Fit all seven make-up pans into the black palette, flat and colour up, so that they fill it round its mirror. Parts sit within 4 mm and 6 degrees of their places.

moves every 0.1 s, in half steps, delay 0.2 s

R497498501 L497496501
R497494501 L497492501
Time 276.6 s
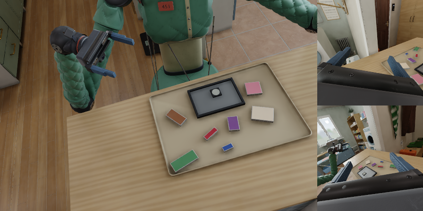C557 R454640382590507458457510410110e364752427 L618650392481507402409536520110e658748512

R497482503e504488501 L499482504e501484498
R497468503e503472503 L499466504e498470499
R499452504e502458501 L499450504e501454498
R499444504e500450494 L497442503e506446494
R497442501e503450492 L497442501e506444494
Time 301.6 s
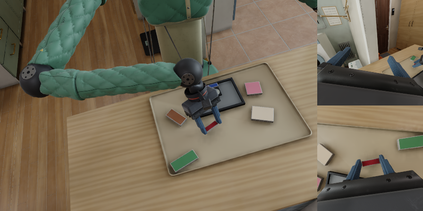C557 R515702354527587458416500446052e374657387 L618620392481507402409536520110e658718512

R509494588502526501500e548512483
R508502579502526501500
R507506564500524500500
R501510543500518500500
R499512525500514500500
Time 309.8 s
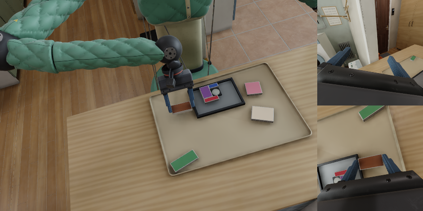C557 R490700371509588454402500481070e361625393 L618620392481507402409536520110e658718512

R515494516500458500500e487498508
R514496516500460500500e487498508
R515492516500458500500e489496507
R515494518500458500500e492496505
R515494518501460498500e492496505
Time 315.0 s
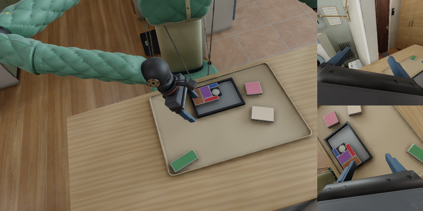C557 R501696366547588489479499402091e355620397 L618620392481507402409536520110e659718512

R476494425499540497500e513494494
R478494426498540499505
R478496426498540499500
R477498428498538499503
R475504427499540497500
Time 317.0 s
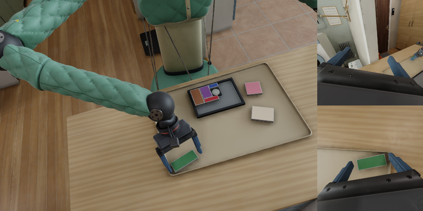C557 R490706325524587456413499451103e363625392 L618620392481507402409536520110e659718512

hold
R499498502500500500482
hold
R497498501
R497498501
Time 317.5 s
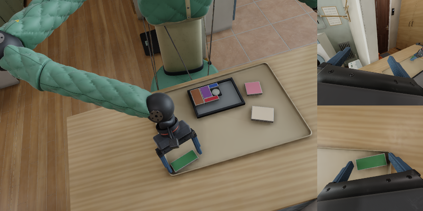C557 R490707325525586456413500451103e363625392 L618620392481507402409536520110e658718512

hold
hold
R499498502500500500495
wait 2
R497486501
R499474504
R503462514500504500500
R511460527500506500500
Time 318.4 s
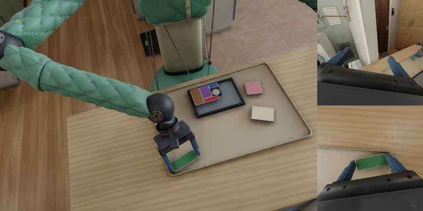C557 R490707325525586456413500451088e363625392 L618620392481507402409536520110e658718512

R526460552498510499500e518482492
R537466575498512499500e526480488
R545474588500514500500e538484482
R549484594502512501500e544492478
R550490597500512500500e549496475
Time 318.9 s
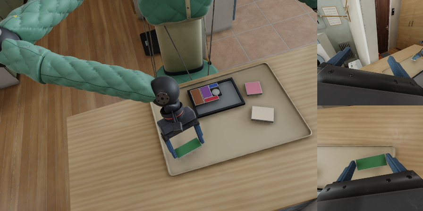C557 R495698335522586454410500456088e365620392 L618620392481507402409536520110e658718512

R547496593500512500500e552500474
R546502595500514500500e561506471
R545504593500514500500e566506471
R539508580500512500500e563508474
R533512567500512500500e558510476
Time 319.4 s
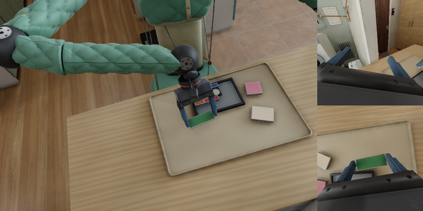C557 R508697358516586452406500467088e376618386 L618620392481507402409536520110e659718512

R520512544500510500500
R511512527501506498500
R503512514
R498512506
R497506501500500500500
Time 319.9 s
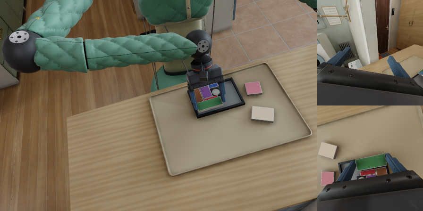C557 R515700373512586450403500476088e388620382 L618620392481507402409536520110e659718512

hold
hold
hold
R497500501500502500500
R497504501
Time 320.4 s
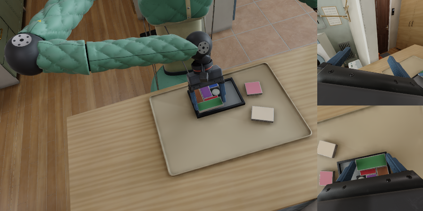C557 R515702373512586451403500476088e389621381 L618620392481507402409536520110e659718512

R499510504
R498514506
R496514505
R495510502
R495504502
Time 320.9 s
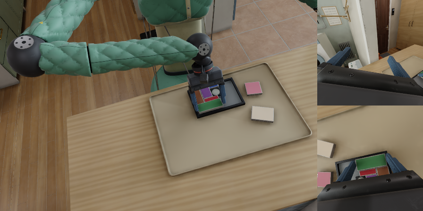C557 R515704374512586451403500477088e389623381 L618620392481507402409536520110e659718512

R497502501
R497500501
hold
R497500501500500500500
hold
R497500501500500500510
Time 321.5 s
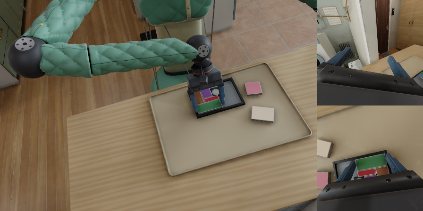C557 R515706374511586451403500477088e389624381 L618620392481507402409536520110e659718512

R497500501500500500506
hold
hold
R499494502
R499484502e509490499
R499476502500498500500
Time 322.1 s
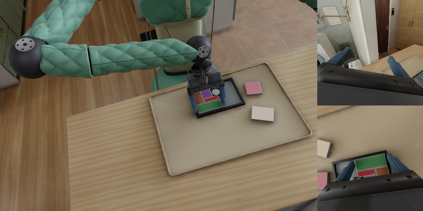C557 R515706374511586451403500477094e389625381 L618620392481507402409536520110e659718512

R504470501500490500500
R513472500500482500500
R532470494500472500500
R548472490500464500495e514488497
R560476488501460498500e521488495
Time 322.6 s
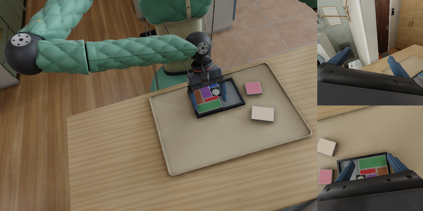C557 R516701374514586452404500471094e388621381 L618620392481507402409536520110e658718512

R562482488499462497489e528492493
R562488488499462497500e531496492
R560490488500462500484
R562492486500460500500
R561492490499460497494
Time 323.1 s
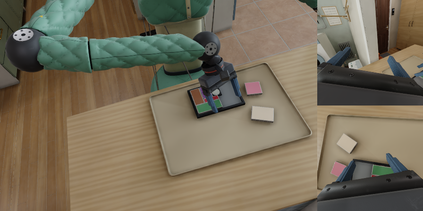C557 R531697370529586459419500442083e393617380 L618620392481507402409536520110e659718512

R559498489499462497500
R557498489501462498495e538508490
R561502490500462500500e545510488
R561504490498460499500e545516488
R552510491499462497500e542522490
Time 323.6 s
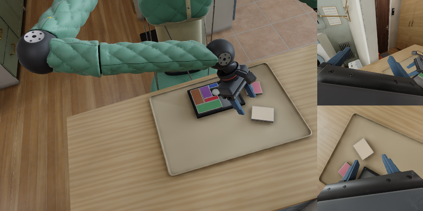C557 R545696367541586470441500420067e401618378 L618620392481507402409536520110e659718512

R539510493499464497500
R524510498501470498500
R510508502500478500500
R502504501
hold
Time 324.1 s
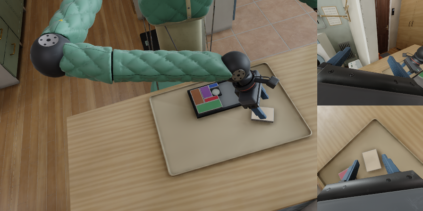C557 R559699365549586485471500404067e409621376 L618620392481507402409536520110e659718512

hold
hold
R500518500
R501536498
R500540500
R500524500
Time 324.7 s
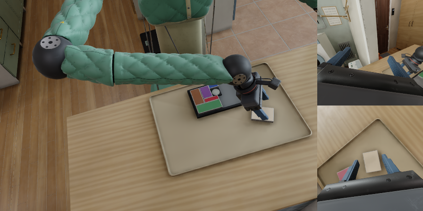C557 R560700365550586488477500403067e410623376 L618620392481507402409536520110e659718512

R499512504
hold
hold
R497496501500500500482
hold
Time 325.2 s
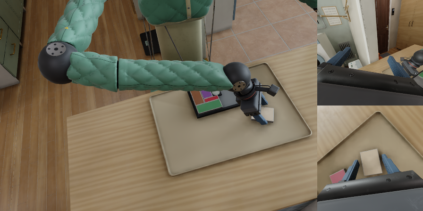C557 R560708364550586488477500403067e411627376 L618620392481507402409536520110e659718512

hold
hold
hold
hold
R496484505500492500495
R488470510500484500500e493492502
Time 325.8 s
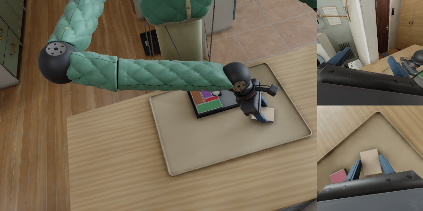C557 R560708364550586488477500403052e411627376 L618620392481507402409536520110e659718512

R465456526500476500500e466484507
R441452545500470500500e443490511
R423460561501466498500e422500516
R417474566501466498500
R423492560502466501500
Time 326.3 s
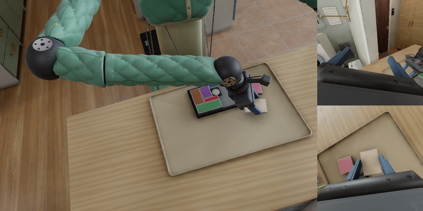C557 R552700370551586498496500400052e403624377 L618620392481507402409536520110e659718512

R435504551502466501500
R457512538502472501500
R475514521500482500500
R490514509
R494512504
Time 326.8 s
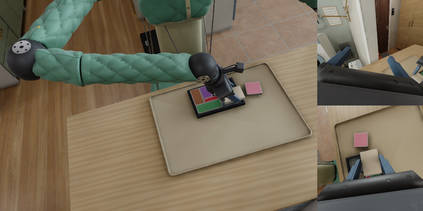C557 R537700382550586512522501402052e386627382 L618620392481507402409536520110e659718512

hold
R497500501
R499498502
hold
hold
hold
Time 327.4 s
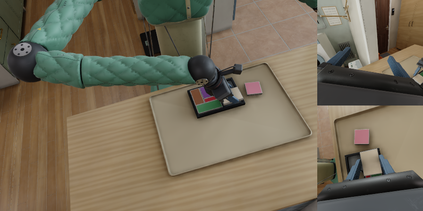C557 R536702383550586513524500403052e385629382 L618620392481507402409536520110e659718512

R497500501499500502500
R497502503
R495508502499500502500
R493514502
R494514500
R497510501
R499506502
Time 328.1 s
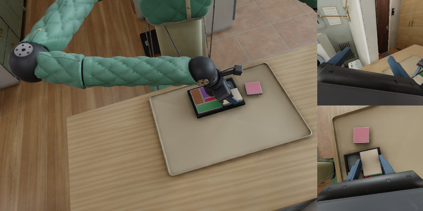C557 R536704383549586512524500403052e385630382 L618620392481507402409536520110e659718512

R499504502e510502497
hold
hold
hold
hold
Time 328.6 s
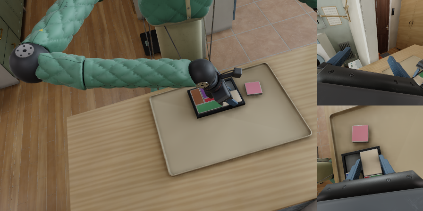C557 R535706383549586512524500403052e386630381 L618620392481507402409536520110e659718512

R497498501500500500510
R497498501500500500506
hold
hold
R499492504
R499480504
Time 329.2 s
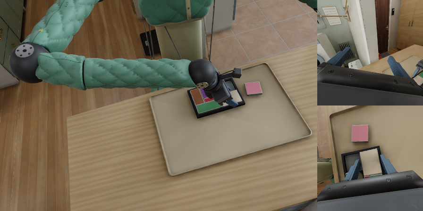C557 R535707383549586513524501403058e386630381 L618620392481507402409536520110e659718512

R504468506500504500500
R514460507500508500500
R540460519499512502500
R571470534499516502500
R587482542500520500506
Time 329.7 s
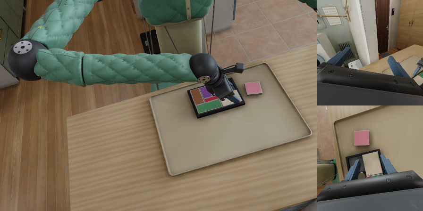C557 R538700383549586511521501402058e386627381 L618620392481507402409536520110e659718512

R580498537498520499500e590482479
R556506529498518499509e573488486
R535510521500514500500
R514508509500508500500
R505504504
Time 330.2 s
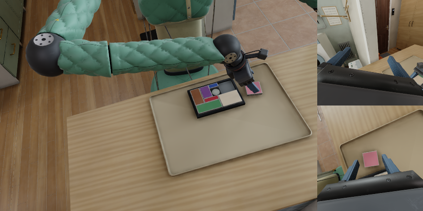C557 R556699392549587502505500400067e406620377 L619620392481507402409536520110e659718512

hold
hold
R497496501
R497506501
R500526500
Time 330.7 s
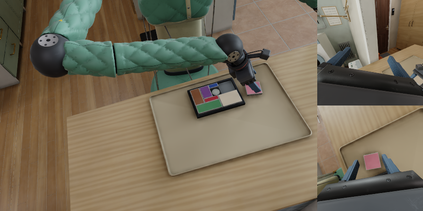C557 R557700393549587501502500400067e409621376 L618620392481507402409536520110e659718512

R503538499
R500534500
R497518501
hold
hold
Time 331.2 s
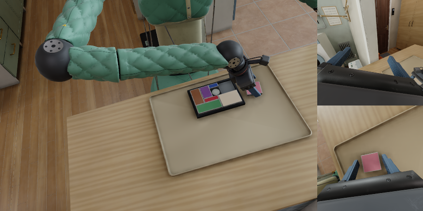C557 R558707392549587501503500400067e410625376 L618620392481507402409536520110e659718512

R499496502500500500482
R499498502
hold
hold
R497500501
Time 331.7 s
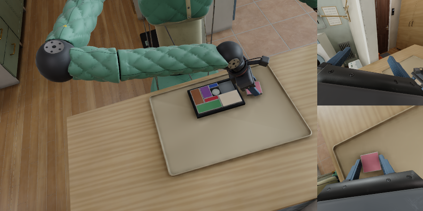C557 R558708392549587501503500400052e410626376 L618620392481507402409536520110e659718512

R497500501500502500495
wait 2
R497496501500510500500
R497490501500520500500e511488500
R496480501500528500500e513484500
R491472501498534499500
R484470503498538499500
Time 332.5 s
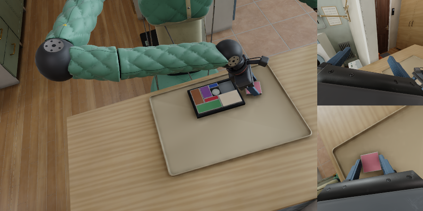C557 R558707392549587498495500400052e410625376 L618620392481507402409536520110e659718512

R477474505500538500500
R473476503500536500500
R473480503500538500500e502492501
R471482504500538500500e504494501
R470484506500538500500e502494501
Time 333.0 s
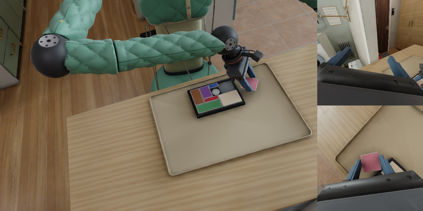C557 R554701392546587483464500407052e409621376 L618620392481507402409536520110e659718512

R468488507500538500500
R468488507499538502500
R466492507499536502500
R466494507500536500500
R466496505500538500500e507504498
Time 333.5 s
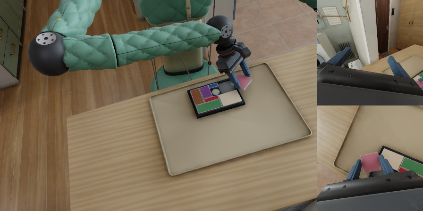C557 R546698393536587467433500426052e408620377 L618620392481507402409536520110e659718512

R466498507500538500500e513502498
R466500507500538500500e511504498
R466504507500538500500e510510497
R472506507500538500500
R477508505499536502500
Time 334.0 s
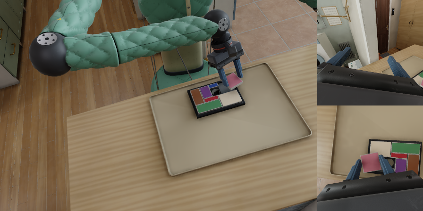C557 R537698394524587457412501452052e409620377 L618620392481507402409536520110e658718512

R486508503499530502500
R492508504500520500500
R497508503500510500500
R497508503
R497504501
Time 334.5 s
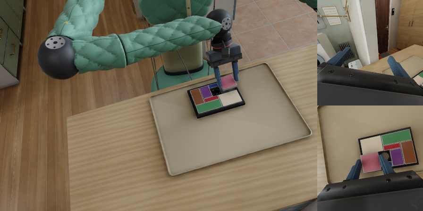C557 R534701395512587452403500476052e413623376 L618620392481507402409536520110e659718512

R497500501
hold
hold
R497500501
R497504501498500499500
R498510499
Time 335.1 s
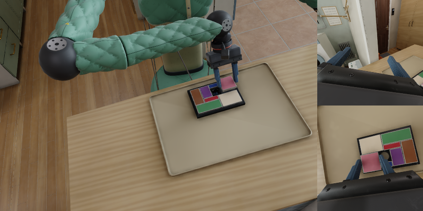C557 R533702395512587452403500476052e414624376 L618620392481507402409536520110e659718512

R499514497
R496514499e503508499
R497510501
R497504503
R497502503
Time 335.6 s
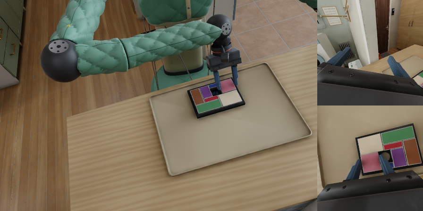C557 R533705394512587452403500476052e414626375 L618620392481507402409536520110e659718512

R497500501
hold
hold
R497500501500500500510
R497500501500500500506
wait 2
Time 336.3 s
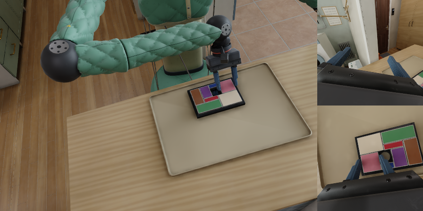C557 R533706394512587452403500476052e414626375 L618620392481507402409536520110e659718512

R499490504
R499480504
R497468503
R494456500
R485440499e481464506
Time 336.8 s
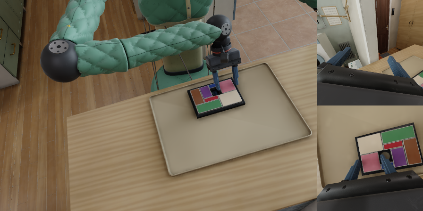C557 R533706394512587452403500476058e414626375 L618620392481507402409536520110e659718512

R471420498e466452511
R461408497500500500525e450444516
R453408494e444450520
R455414494500500500540e444456520
R461426497500500500539e453462519
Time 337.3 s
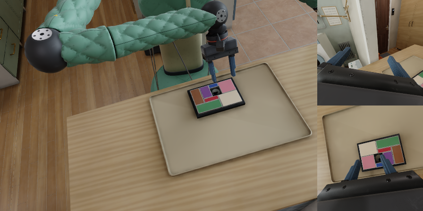C557 R528689393512587452403500476058e406615378 L618620392481507402409536520110e658718512

R471440498500500500520e465470515
R479460499e477482511
R489478500
hold
R497496501
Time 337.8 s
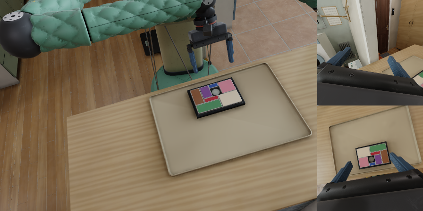C557 R520672392512587452403500476110e394605382 L618620392481507402409536520110e659718512

hold
hold
hold
hold
hold
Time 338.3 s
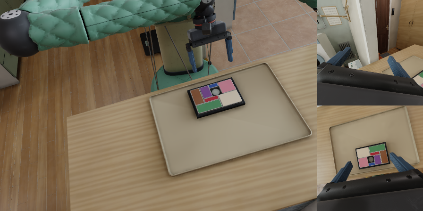C557 R519671392512587452403500476110e394604383 L618620392481507402409536520110e659718512

hold
hold
hold
hold
hold
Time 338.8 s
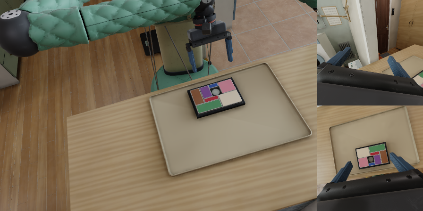C557 R519671392512587452403500476110e394604383 L618620392481507402409536520110e659718512

done
